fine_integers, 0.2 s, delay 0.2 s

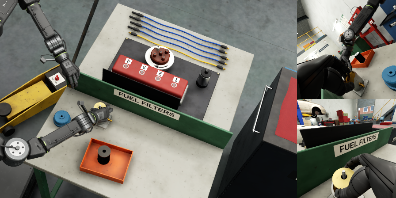R 570 213 105, -31 60 -74, 88 47 1, 50, tips 13 8 104, 20 70 106, 5 71 105, -9 36 47, -18 35 43. L 422 264 150, 37 -29 -88, -70 53 -47, 11, tips 13 -25 104, 20 -49 105, 6 -49 105, -9 -36 47, -18 -35 43. Base. Camera 849 -733 1800, -4 53 -85, 96 26 12
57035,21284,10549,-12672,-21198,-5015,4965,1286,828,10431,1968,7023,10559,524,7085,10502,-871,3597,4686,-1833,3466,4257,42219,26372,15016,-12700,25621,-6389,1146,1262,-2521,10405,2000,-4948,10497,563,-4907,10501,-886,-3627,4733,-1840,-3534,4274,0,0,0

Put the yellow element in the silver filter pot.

57000,21305,9181,-12688,-21212,-5016,3467,1350,2323,10254,1933,6282,10505,520,6250,10363,-881,3618,4653,-1790,3415,4298,42203,26344,15041,-12696,25620,-6393,0,1268,-3349,10185,1874,-4559,10362,572,-4500,10365,-903,-3649,4728,-1811,-3536,4269,15,-5,-3
